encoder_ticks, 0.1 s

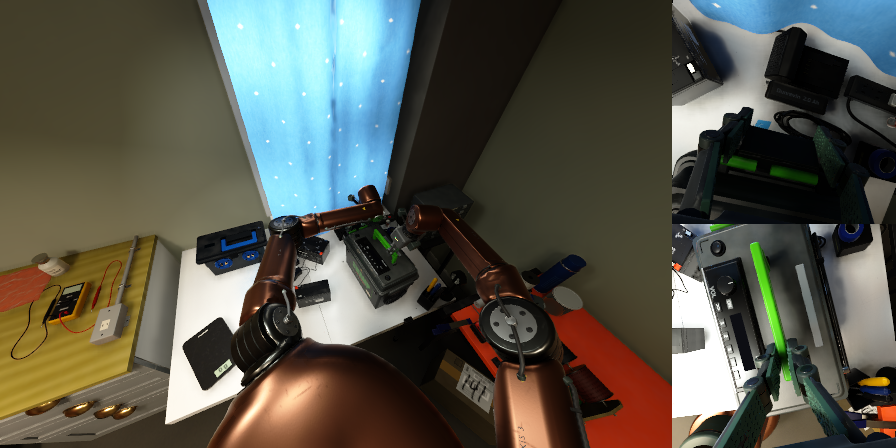R joints 108 -4 -107 35 -46 62 -25, 576 307 279, 7 26 -96, 97 -26 0, 10. L joints 44 62 -41 83 58 -91 -81, 628 555 171, 7 25 -97, 97 -26 0, 79. Torso joints 450. Camera 61 61 1010, 44 51 -74, 75 -66 0
3277,2007,830,2444,1526,2753,1764,10,2544,2754,1585,2998,2703,1014,1125,79,450

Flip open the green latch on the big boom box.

3277,2011,830,2448,1524,2754,1764,0,2545,2756,1586,2994,2705,1015,1120,75,450
